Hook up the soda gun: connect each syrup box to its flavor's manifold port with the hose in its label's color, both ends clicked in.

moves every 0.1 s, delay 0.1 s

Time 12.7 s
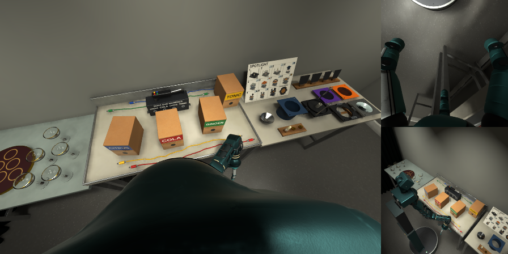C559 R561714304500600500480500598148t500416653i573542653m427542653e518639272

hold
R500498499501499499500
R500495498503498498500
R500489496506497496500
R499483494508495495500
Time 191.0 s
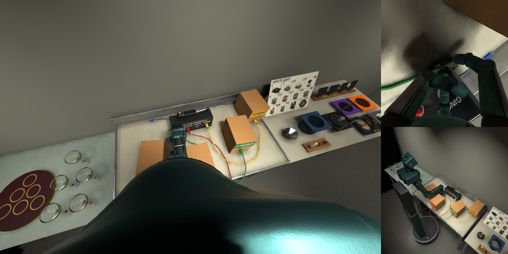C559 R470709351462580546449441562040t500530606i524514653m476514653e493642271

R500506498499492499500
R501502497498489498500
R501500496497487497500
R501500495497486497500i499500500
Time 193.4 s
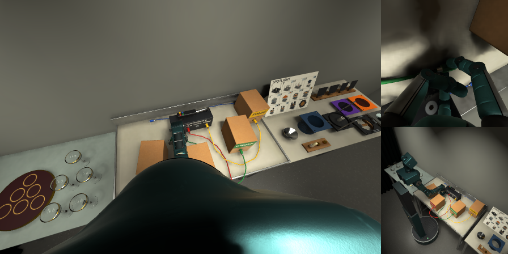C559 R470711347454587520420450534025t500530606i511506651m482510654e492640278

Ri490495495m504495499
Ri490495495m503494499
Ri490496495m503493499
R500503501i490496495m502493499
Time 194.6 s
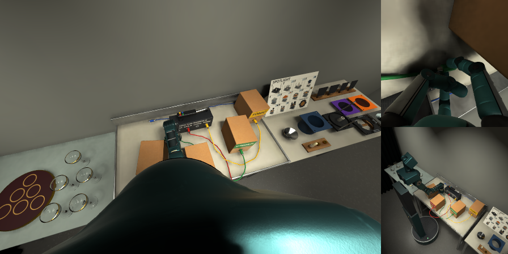C559 R459711348453587515417450526026t500530606i511506652m482510654e488638281

R495502501500497500500
hold
hold
Ri510506500m494504500
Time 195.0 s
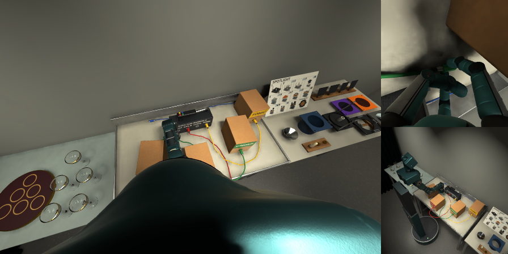C559 R457711348452587514416450523026t500530606i512507652m483510654e487637282

Ri510506499m489506500
Ri510506498m488507499
Ri510506499m487508500
Ri505503501m498501500
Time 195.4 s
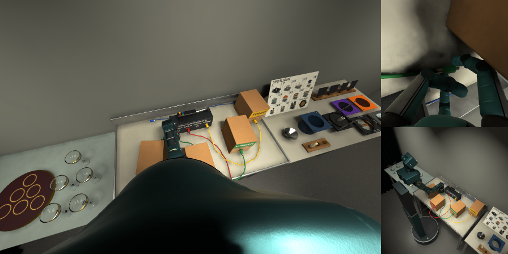C559 R457712348452587514416450523040t500530606i521512650m473515653e487637282

Ri502501502m504498500
Ri499499502m507496499
hold
hold
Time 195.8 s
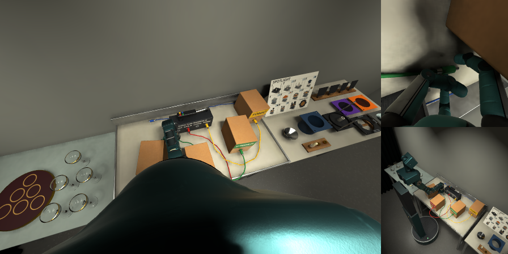C559 R457712348452587514416450523042t500530606i525514652m475515653e487637282

hold
R500500501501498500500
R500500501502496500500
R501500502503493499500
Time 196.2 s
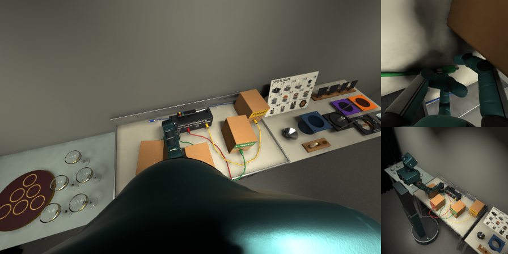C559 R457712348452587514416450520040t500530606i524514652m476514653e487638282

R501500504505491499500
R501500504506489499500
R501500504506489499500
R501500503504492499500
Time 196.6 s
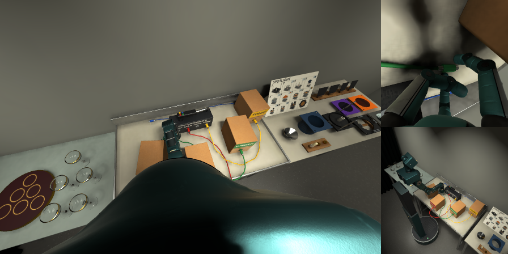C559 R458711350451586513413450505040t500530606i524514652m476514653e487638281

R501501502503495500500i499499500
Ri498499500
hold
Ri497498500
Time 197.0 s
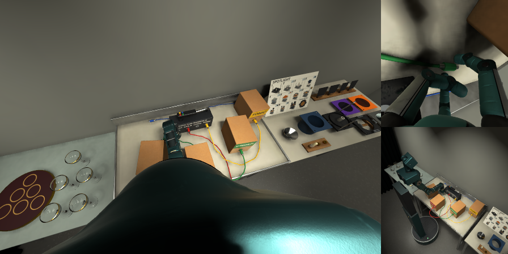C559 R458711351450586513413450498040t500530606i524514653m476514653e488638281

Ri496498499
Ri499499499m508495500
Ri497498499m514492497
Ri489494500m515492496
Ri489494501m515491495
Rm514492495
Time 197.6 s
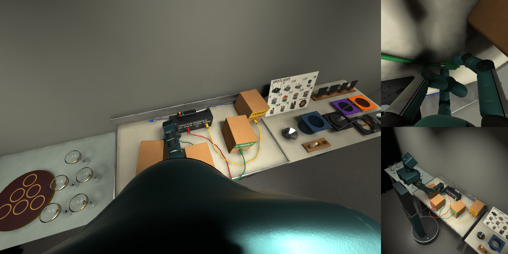C559 R458711351450586513413450498028t500530606i521512653m489506650e488638281

Rm514492494
Rm515491492
hold
Ri491495497m513493492
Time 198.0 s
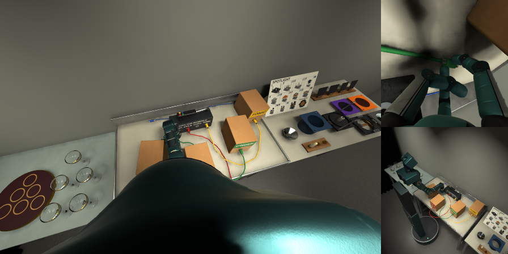C559 R458711351450586513414450497024t500530606i521512655m494503650e488638281

hold
Ri491494497m512494493
Ri491494497m512494493
Ri491493497m512494493
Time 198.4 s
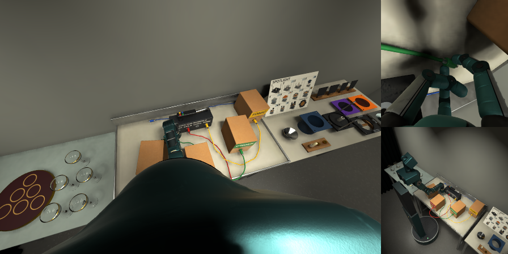C559 R458711351450586513414450497023t500530606i521512656m495503650e488638281

Ri491493497m512495493
R501503498500502499500
R502502497500505500500
R505500496499509501500
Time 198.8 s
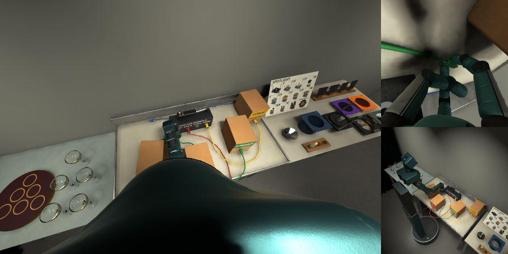C559 R458710351450586514413450499024t500530606i521512656m495503650e488638280

R508498495499512502500
R510494495499514504500
R512492495499517504500
R513491496499518504500
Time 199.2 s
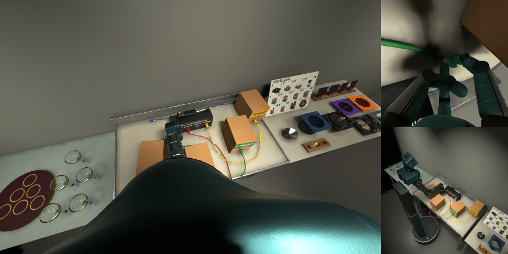C559 R462709349450584522417446516023t500530606i522513656m496502650e490640276

R513490497498517504500
R513488498497518503500
R514486499498518502500
R515485500498518501500
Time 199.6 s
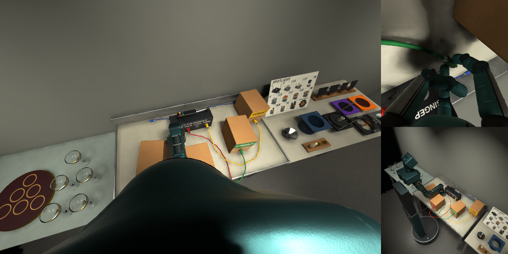C559 R468704348454582533427443539023t500530606i522513656m496502650e493642271

R515483501498518501500
R516483501498518501500
R517483502499518501500
R519484503500517502500
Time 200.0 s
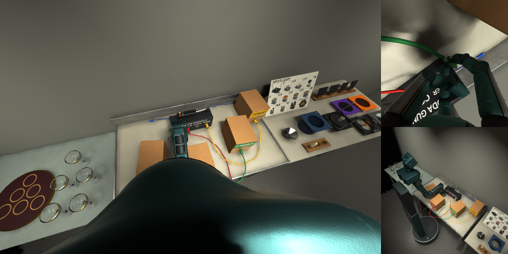C559 R475696349463583543442444558023t500530606i522513657m497502650e494643269

R520485503500517502500
R520487503500515501500
R518490503501513501500
R513493502501509501500
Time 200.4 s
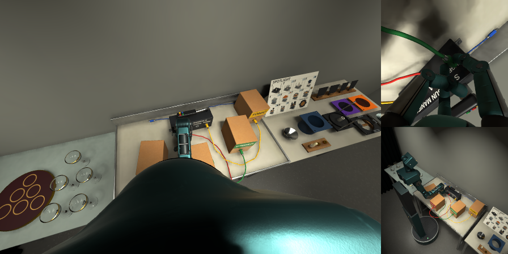C559 R484690350473582551458442570023t500530606i523513657m498501649e496643268

R508496502501506501500
R504498501
hold
hold
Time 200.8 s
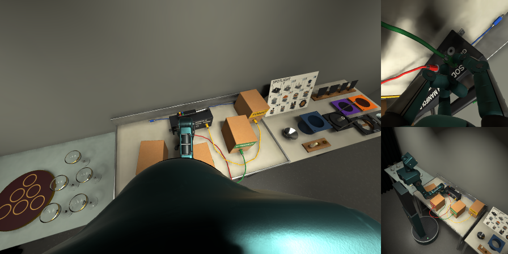C559 R487688351476581554465441573023t500530606i523513657m498501649e497644268

hold
R499502500499499498500
R498505500497497497500
R497509501496495496500
R497512502495493495500
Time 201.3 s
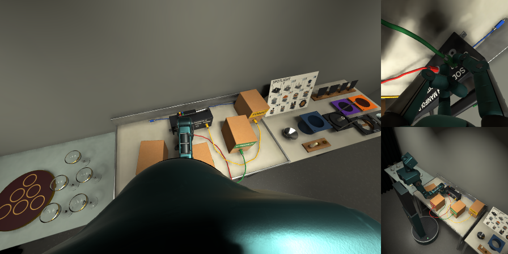C559 R487690351477583551461444573023t500530606i523513657m498501649e496643269

R497514502494492493500
R497514502494493493500
R498515502496495496500
R499514503
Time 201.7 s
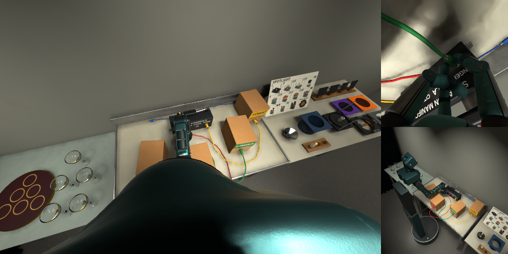C559 R485696351480589542449454572022t500530606i523513657m498501649e495641274

R499508505
R498502507500500499500
R498500508
R498500508
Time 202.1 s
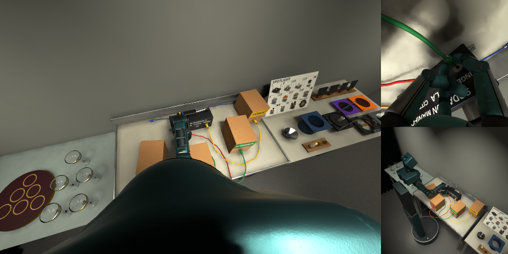C559 R485699354480589541447455572022t500530606i523513657m499501648e494640277

R498500508
R497499509
hold
Rt500500499
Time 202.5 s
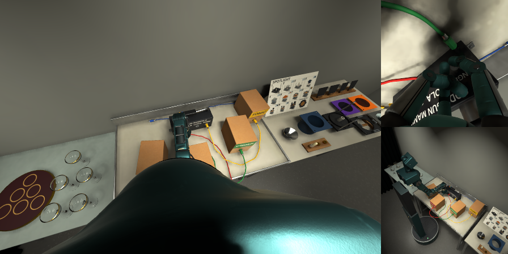C559 R484699357480589541447455572017t500530606i513508653m505497644e493639281

hold
hold
Rt500500501
hold
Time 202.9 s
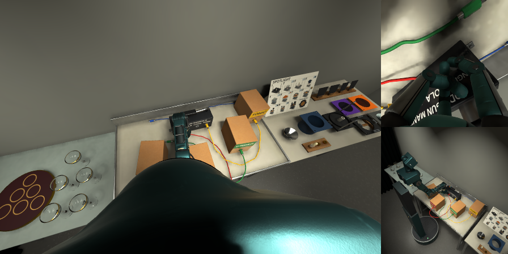C559 R484699357480589541447455572017t500530605i513507653m506497643e493639281

hold
hold
hold
Rt500500499
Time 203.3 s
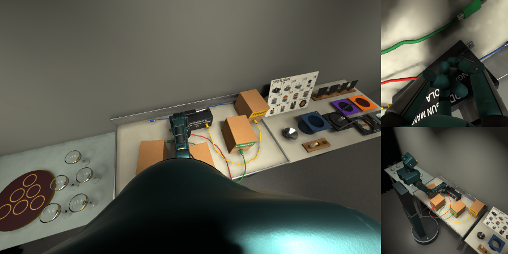C559 R484699357480589541447455572017t500530607i513507653m506497643e493639281

Rt500500498
R499500498500500502500
R497500493500501504500t500499500
R492501487500500505500t500500501
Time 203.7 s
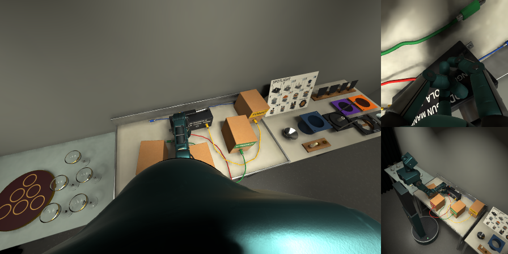C559 R484699357479589541448454572017t500530605i513507653m506497643e493639281

R485502480501497506500
R481501480501491505500t500500501
R482500485500485502500
R484500492500481500500
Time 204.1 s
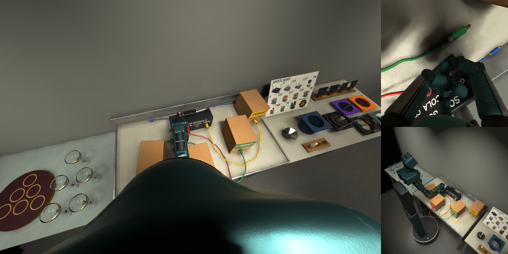C559 R477700349469587539446450567017t500530606i513507653m506497643e494642273

R486501495500480500500
R488502497500481500500t500500499
R490501497500481500500
R491500497500481500500t500500499
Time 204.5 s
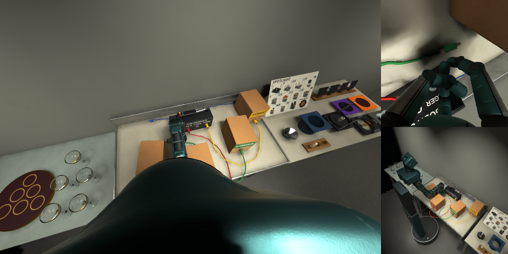C559 R470700346458587527427450546017t500529606i513507653m506497643e492641273

R493501498500481500500
R494502499500481500500
R495502500500481500500t500500501
R496502501500481500500
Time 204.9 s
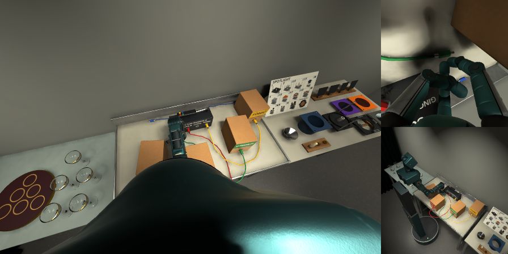C559 R467701345452587515417450526017t500529605i513507653m506497643e492641276

R497503501500481500500t500500501
R497503501500482500500
R498502502500484500500
R498502501500487499500t500500499
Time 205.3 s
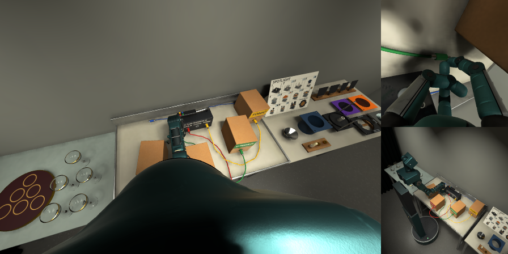C559 R466702345450587501414450502017t500529606i513507653m506497643e491639280

R499501501500492499500
R499501500500496500500t500500499
hold
hold
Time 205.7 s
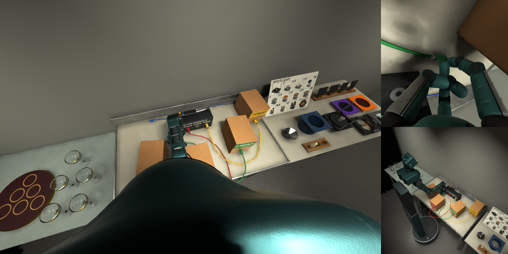C559 R465703345451587496414450492017t500529605i513507653m506497643e490638282

Rt500500501
hold
Rt500500501i510506499m485509507
Rm487507505
Ri510506499m487507504
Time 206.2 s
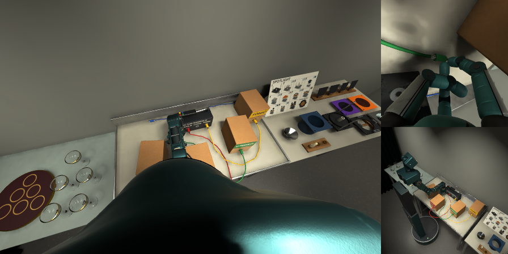C559 R465703345450587496414450492016t500529606i516509652m500500646e490638282

Rt500500499i505503500m487508503
Rm485508504
R500500500500499500500m485508504
hold
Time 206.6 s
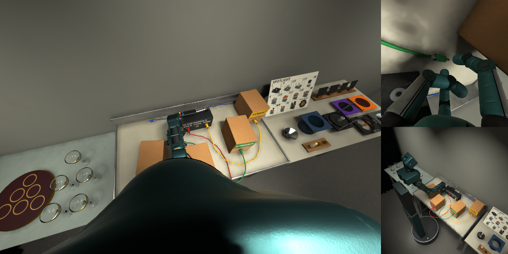C559 R465703345450587496414450492035t500529605i523513652m481511652e490638282

hold
Rt500500501
hold
hold
R500504501500501500500
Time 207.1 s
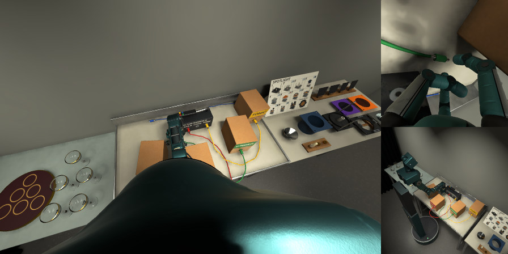C559 R465703345450587495414450492039t500530606i523513652m477513653e490638282

R500509501500501501500
R500515502500501502500
R500519504500502502500
R500517504
